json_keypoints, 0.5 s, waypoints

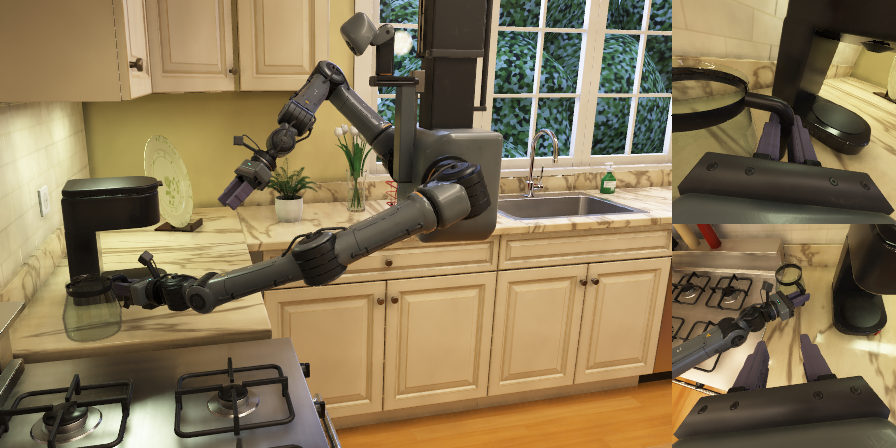R 549 -44 288, 67 32 -67, 44 -90 0, 44. L 816 -5 85, 75 -65 -13, -65 -76 2, 16. Base. Camera 482 1362 589, -14 -96 -25, -99 15 0
{"right": {"points": [468.5, -82.3, 367.9, 534.7, -14.6, 287.5, 562.8, -72.6, 287.5]}, "left": {"points": [725.7, 72.6, 100.8, 803.8, -18.9, 85.2, 827.4, 8.5, 84.3]}, "base": [0.0, 0.0, 0.000]}

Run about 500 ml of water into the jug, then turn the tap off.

{"right": {"points": [434.2, -100.3, 391.1, 482.3, -18.9, 310.6, 523.1, -68.8, 310.3]}, "left": {"points": [638.4, 125.5, 240.6, 724.3, 42.7, 224.4, 737.0, 58.4, 224.1]}, "base": [-0.1, 0.0, 0.000]}
